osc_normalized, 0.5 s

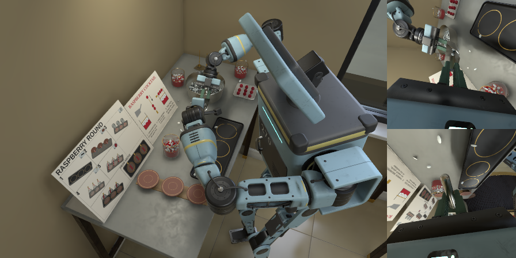R 256 -403 1027, 35 57 -74, -91 41 -11, 15. L 307 -275 1117, -30 -78 -55, 21 50 -84, 9. Base. Camera 529 609 1970, -15 -66 -74, -98 20 1

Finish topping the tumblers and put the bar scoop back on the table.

[0.000, 0.000, 0.000, 0.000, 0.000, 0.000, 1.00, -0.099, -0.210, -0.049, 0.243, -0.053, 0.017, 0.87, 0.000, 0.000, 0.000]
